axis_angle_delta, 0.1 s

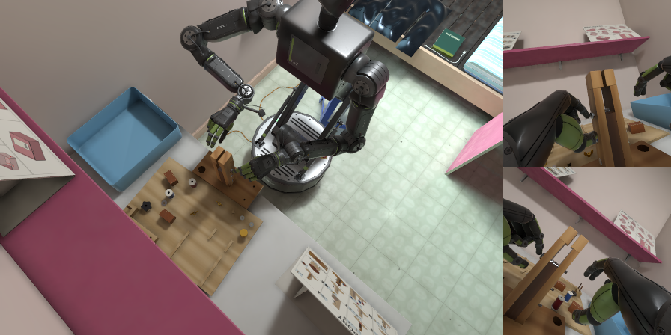R 495 -91 159, 76 10 -65, 64 8 76, 66, tips 15 6 125, 24 87 126, 6 88 126, -10 40 66, -21 39 60. L 521 49 148, 64 -55 -53, -67 -7 -74, 15, tips 15 -25 124, 15 -68 125, 7 -43 74, -10 -40 66, -21 -39 59. Base. Camera 803 362 1261, -27 -24 -93, -67 74 1

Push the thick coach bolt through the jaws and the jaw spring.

right position: 0.0 0.0 0.0; rotation: -0.97 -0.22 0.06 0.1; thumb: 0.0 0.0 0.0; middle: 0.0 0.1 0.0; ring: 0.0 0.0 0.0; little: 0.0 0.0 0.0
left position: 0.1 0.0 -0.3; rotation: 0.05 -1.00 -0.01 4.3; gripper: 1.5; thumb: 0.0 0.0 0.0; index: 0.0 0.0 0.0; middle: 0.0 0.0 0.0; ring: 0.0 0.0 0.0; little: 0.0 0.0 -0.1
base: 0.0 0.0 0.0
